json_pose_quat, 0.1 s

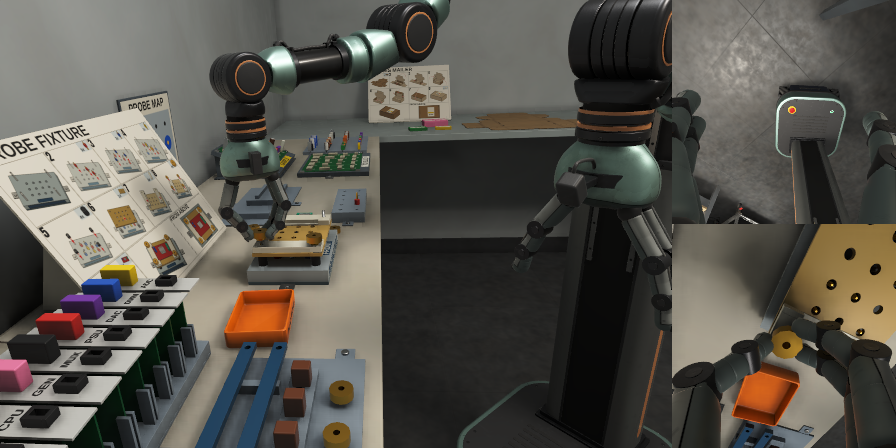R 626 -266 88, 0 1 -100, -97 24 0, 14, tips 0 -16 144, 12 14 146, -12 15 146. L 484 183 114, 0 0 -100, 0 -100 0, 126, tips 0 75 145, 12 -74 147, -12 -74 147. Base. Camera 941 367 348, -56 -75 -35, -79 61 -5
{"right": {"position": [0.626, -0.266, 0.088], "rotation": [0.001, -0.617, 0.787, 0.003], "gripper": 0.014, "thumb": [0.000, -0.016, 0.144], "index": [0.012, 0.014, 0.146], "middle": [-0.012, 0.015, 0.146]}, "left": {"position": [0.484, 0.183, 0.114], "rotation": [0.000, -1.000, 0.000, 0.001], "gripper": 0.126, "thumb": [0.000, 0.075, 0.145], "index": [0.012, -0.074, 0.147], "middle": [-0.012, -0.074, 0.147]}, "base": [0.000, 0.000, 0.000]}

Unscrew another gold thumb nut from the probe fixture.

{"right": {"position": [0.624, -0.262, 0.103], "rotation": [0.001, -0.575, 0.818, 0.003], "gripper": 0.000, "thumb": [0.000, 0.004, 0.135], "index": [0.012, -0.001, 0.140], "middle": [-0.012, 0.000, 0.140]}, "left": {"rotation": [0.000, -1.000, 0.000, 0.000]}}
